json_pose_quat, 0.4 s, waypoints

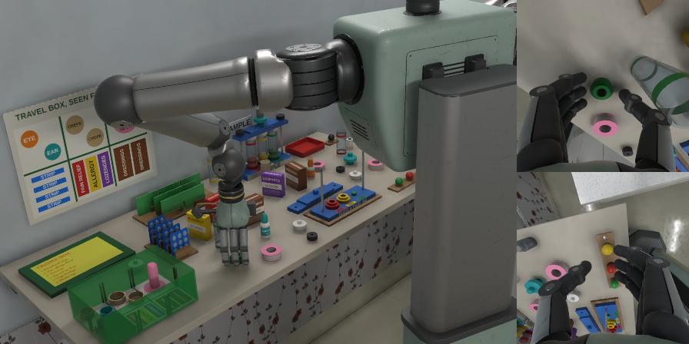R 487 -323 986, 0 1 -100, -98 -20 0, 33, tips 0 -27 145, 23 24 146, 0 24 146, -23 24 146. L 314 317 928, -1 0 -100, 91 -42 0, 49, tips 0 34 145, 23 -32 147, 0 -33 147, -23 -32 146. Base. Camera -948 741 1759, 84 -33 -42, -39 -92 -6
{"right": {"position": [0.487, -0.323, 0.986], "rotation": [0.003, -0.774, 0.633, 0.002], "gripper": 0.033, "thumb": [0.000, -0.027, 0.145], "index": [0.023, 0.024, 0.146], "middle": [0.000, 0.024, 0.146], "ring": [-0.023, 0.024, 0.146]}, "left": {"position": [0.314, 0.317, 0.928], "rotation": [0.001, -0.842, -0.540, 0.003], "gripper": 0.049, "thumb": [0.000, 0.034, 0.145], "index": [0.023, -0.032, 0.147], "middle": [0.000, -0.033, 0.147], "ring": [-0.023, -0.032, 0.146]}, "base": [0.000, 0.000, 0.000]}

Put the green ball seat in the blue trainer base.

{"right": {"position": [0.486, -0.323, 0.986], "gripper": 0.034, "thumb": [0.000, -0.026, 0.145], "index": [0.023, 0.025, 0.146], "middle": [0.000, 0.025, 0.146], "ring": [-0.023, 0.025, 0.146]}, "left": {"position": [0.313, 0.317, 0.922], "rotation": [0.000, -0.842, -0.540, 0.002], "index": [0.023, -0.032, 0.146]}}
